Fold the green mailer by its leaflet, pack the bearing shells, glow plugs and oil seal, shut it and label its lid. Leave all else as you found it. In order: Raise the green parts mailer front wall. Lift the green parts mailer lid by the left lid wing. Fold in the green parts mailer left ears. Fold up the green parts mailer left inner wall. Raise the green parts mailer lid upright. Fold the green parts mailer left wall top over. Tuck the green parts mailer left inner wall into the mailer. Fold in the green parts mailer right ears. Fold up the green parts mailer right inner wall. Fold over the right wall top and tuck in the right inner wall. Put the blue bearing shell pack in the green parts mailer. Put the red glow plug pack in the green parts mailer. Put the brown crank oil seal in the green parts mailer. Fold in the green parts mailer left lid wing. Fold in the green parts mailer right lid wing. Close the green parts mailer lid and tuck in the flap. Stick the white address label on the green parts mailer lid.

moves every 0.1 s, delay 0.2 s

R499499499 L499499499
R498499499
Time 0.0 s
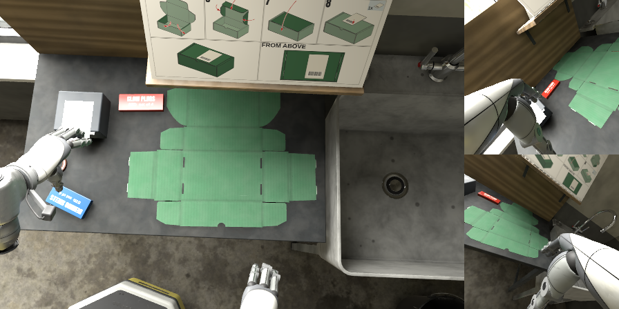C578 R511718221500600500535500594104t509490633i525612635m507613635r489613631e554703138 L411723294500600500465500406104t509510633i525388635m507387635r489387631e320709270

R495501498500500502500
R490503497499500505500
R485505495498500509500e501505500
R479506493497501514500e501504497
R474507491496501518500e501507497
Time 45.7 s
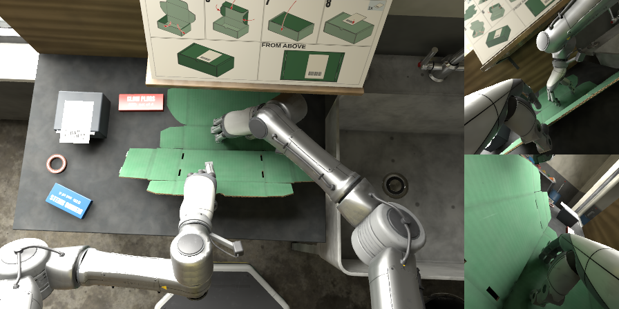C578 R505766320500600501400500502065t512511634i525593635m506590635r489592631e574689252 L488733280501598522498522402021t515475621i517423623m506453580r489457572e400703236

Ri500497500 L500546479t502490500e498513478
L500543480501501500500e498511480
Ri500496500m501506502 L501536481501503499500t502488497e497508484
L503527485503508499500t502490497e493502491
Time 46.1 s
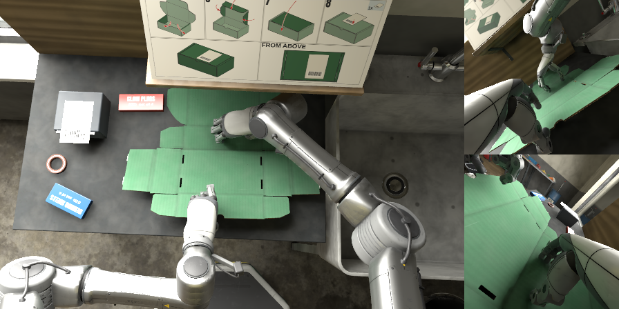C578 R505766320500600501400500502064t512511634i525592635m506591635r489592631e574689252 L488750270500598522498522402025t515479624i517423623m506453580r489457572e400709226

L504520490503512499500
Rm501506502 L503512498502510500500t500498499
R501504497t500498500i499498500m501507501r500501500 L501507504t499504500
R501496496t499497500i499500500m501509501r500502500 L500504507t499507500
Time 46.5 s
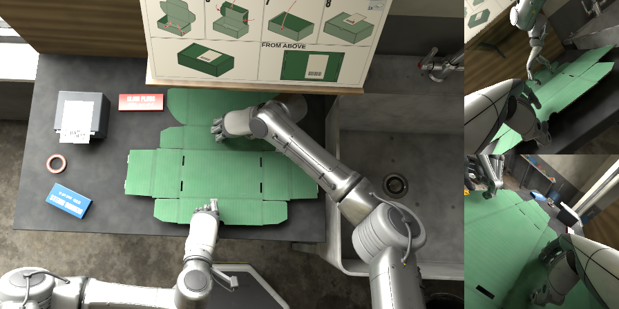C578 R506766320500600501400500502064t512511634i525591635m507591635r489592631e574689252 L489762264503597525489525404014t517468622i517423623m506453580r489457572e397710222

R502487494 L500503509t499506500
R506485484500500499500t500499500i500503500m500503500 L500503509t500504500
R511489471m499496499 L500503508
R514496465m499494499 L500501506t501496500
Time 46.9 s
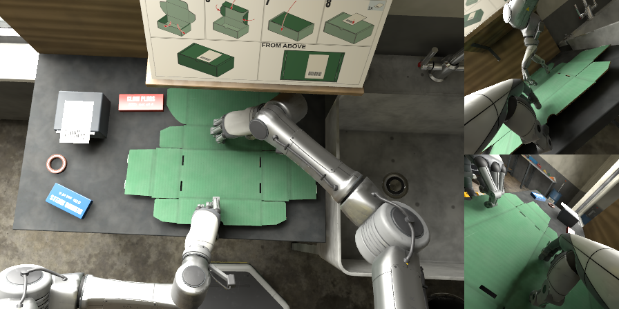C578 R506764319501600500400501502070t512509634i525590635m508599636r489593631e577689252 L489764266504597525485526405023t515477622i517423623m506453580r489457572e397710223

R514499466 Lt501492500
R511501472 Lt502490500
R508501478 Lt502488500
R504505487 Lt502486499
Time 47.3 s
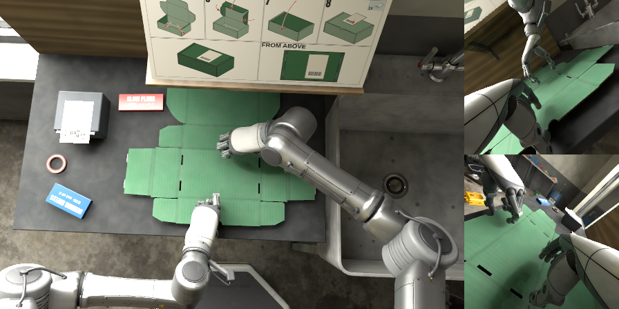C578 R511761306501600501400501502068t512509634i525593635m507594635r489594631e590691243 L489765268504597525485526405030t514484622i517423623m506453580r489457572e397709224

R502509493 Lt503485499
R500510497 Lt503483498
R500510498 Lt503482498
R500510497 L500500503t503481497
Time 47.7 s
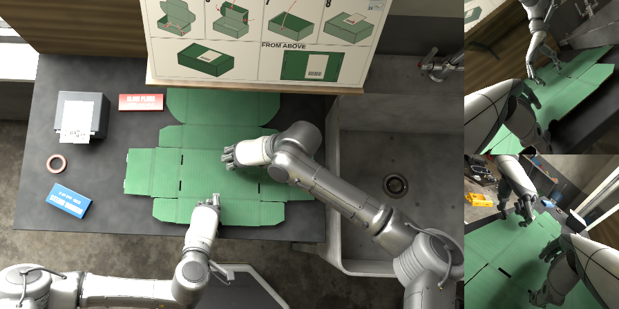C578 R513763300501600501400501502068t512509634i525593635m507593635r489594631e594693239 L489765268504597525485525405030t514484623i517423623m506453580r489457572e397709224

R500511497 Lt504481497
R500509497i501501500 L500495506t504480496
Ri501502501 L500491510t504480496e500495509
Ri501503501m500501501 L500487515e500492513
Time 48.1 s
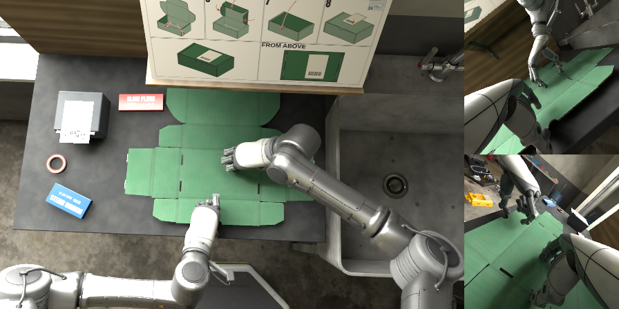C578 R513766299501600500400501502068t512509634i524592635m507593635r489594631e593694238 L489765268504597525485525405027t514481623i517423623m506453580r489457572e397709224

Ri502503501 L500484520t504479496e500491514
Ri502504500 L500483526t504477496e500490515
Ri503504500 L499485532t505475496e501489517
Ri503504500 L499491538t505474497e502489518
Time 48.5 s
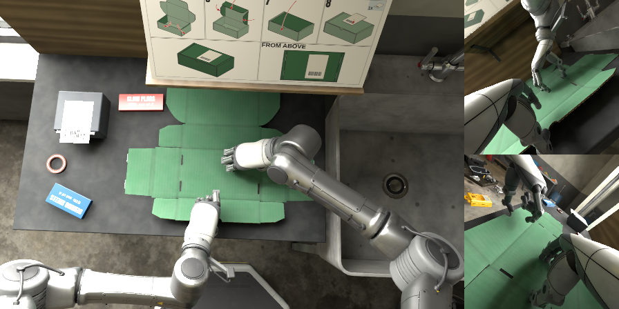C578 R513766299500600501400500502067t512509634i523591636m506593635r489594631e593694238 L490760270504597525485525404028t514482622i517423623m506453580r489457572e396707227

Ri502504500m501501501 L500498539t504479497e503491517
Re499499502 L501499533t502491499e504492514
L500501527t501497499e504493511
Ri501505500m499502501 L499503521t500502501e504495508
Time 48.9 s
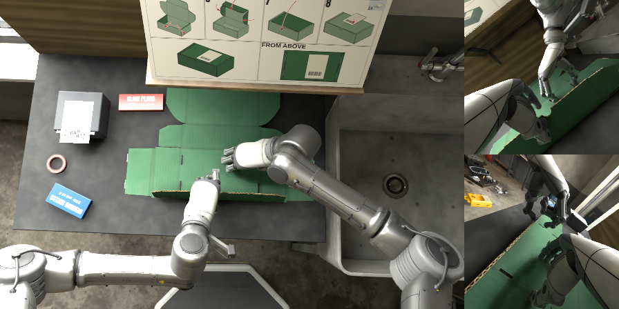C578 R512766299500600500400499502068t512508634i526592635m507592635r489594631e593694238 L490756284504597525485525404008t518463620i517423623m506453580r489457572e397702234

L499505515t499507502e503497505
Ri501505500 L499508509t498510503e503500502
L499511505t498512503e503503499
Ri500505500 L499514502t497514503e503504497
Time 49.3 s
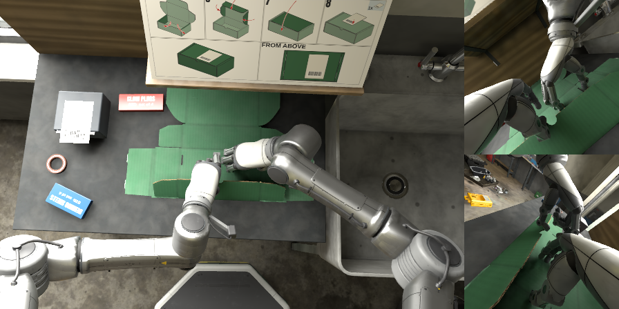C578 R513766299500600501400500502068t512509634i526593635m507593635r489594631e594694239 L490757293504597525485525405007t518461619i517423623m506453580r489457572e399700238

R501507498 L499517501t497517504e504505497
L499520500t497519505e504506496
L499522500t496523506e505507495
L499520498t495526507e504506495
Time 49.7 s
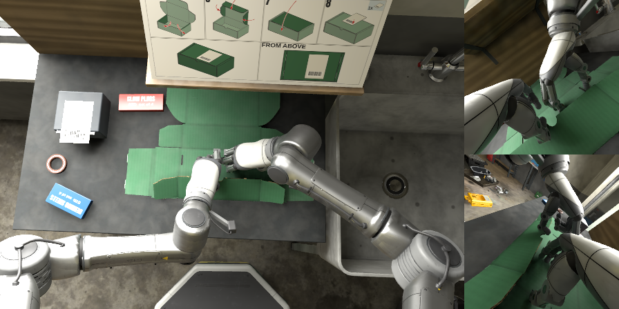C578 R513766299500600501400500502068t512509634i525593635m506593635r489594631e594694239 L490759296504597526485526405008t518462618i517423623m506453580r489457572e400700238

Lt495529507
Lt494532507
Rm500502501 Lt494535507
Rm501502502 Lt493537506
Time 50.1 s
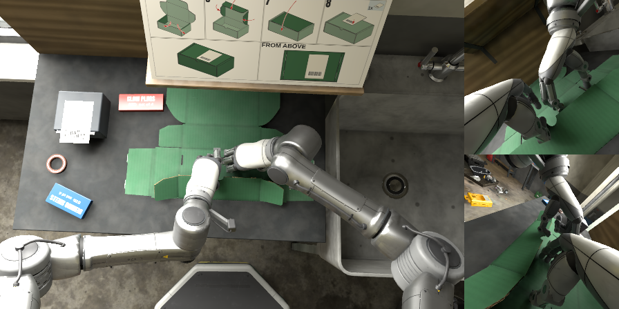C578 R513766299500600501400500502068t512509634i525593635m506593635r489594631e593694239 L490760296504597525485525405008t518462617i517423623m506453580r489457572e400700238

Lt493538506
Lt493538506
Lt493538506
Ri500497500 Lt493539505
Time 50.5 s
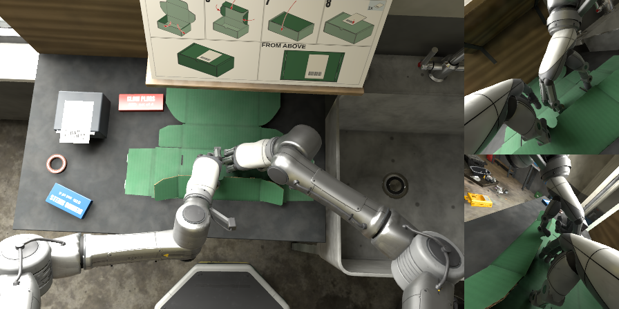C578 R513766299500600501400500502070t512508634i525596635m506593635r489594631e593694239 L490760297504597525485525404011t517465618i517423623m506453580r489457572e400700239

Ri499496500m500503502
hold
Rm500504502 Lt493538505
Rt500501501i500499500
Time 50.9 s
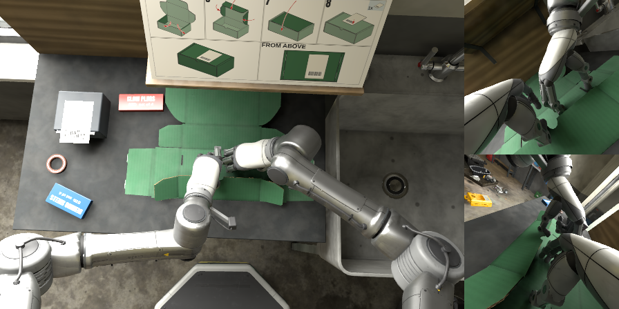C578 R512766299500600501400500502069t512508634i525594635m506592635r489594631e594694239 L491760297504597524485525404012t517467618i517423623m506453580r489457572e400700239

hold
Rm501504502
hold
Rt500501499i500498500m500501500
Rt500507499i500495500m500498500
Rt500513499i500491500m500496500
Rt500513499i500492500
Rt500507500i500496500m500499500
Rt499501500i500498500
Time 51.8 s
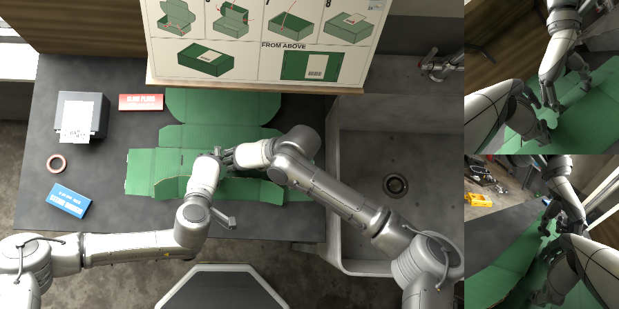C578 R512766299500600501400500502065t512511634i525593635m506592635r489594631e593694239 L491760297504597524485525404012t517467618i517423623m506453580r489457572e400700239

Rt499498500i500499500
Rt499496500i500499500m500501500
hold
Rt499495500i500500501
Rm500501501
Rt499495501
Rt499497500m500500501r500499500
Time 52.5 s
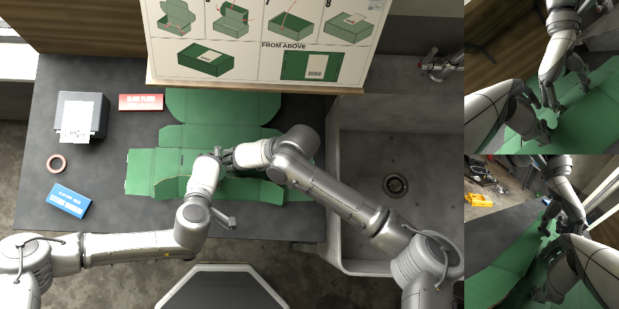C578 R512766299500600501400500502060t513516634i525592635m506592635r489594631e593694239 L491760297504597524485525404012t517467618i517423623m506453580r489457572e400700239

Rt499495500i500501500m500501500r499500500
Rt499494500r500501500
Rt499495500m500502500r500501500
Rt499495500i501502500
